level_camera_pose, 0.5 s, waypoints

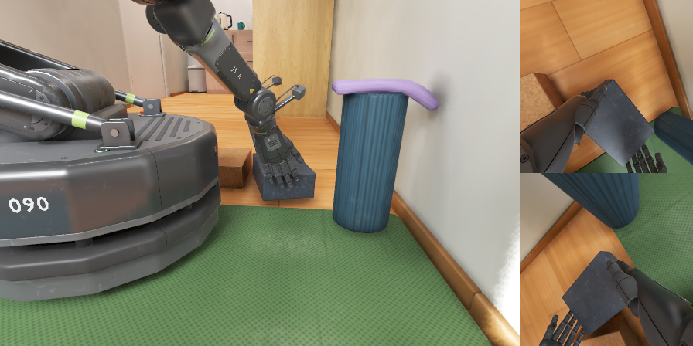R 48 220 802, 0 35 94, 43 85 -32, 31, tips 55 104 74, 27 144 96, 4 155 101, -18 145 97, -39 122 87. L 40 219 913, 28 44 -85, -20 -84 -50, 30, tips 56 -104 75, 27 -143 97, 4 -154 101, -18 -145 97, -40 -122 87. Camera 372, 0 34 94, 100 0 0
R512555451500535594543585468031t500500500i500500500m500500500r500500500l500500500 L510555478528544415480416450030t500500500i500500500m500500500r500500500l500500500

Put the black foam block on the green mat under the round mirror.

R512549451500533594543585470029t500500501i500499502m499502495r501499501l500501498 L510549477527543414480415451029i501500496m500501502r501501501l500499499
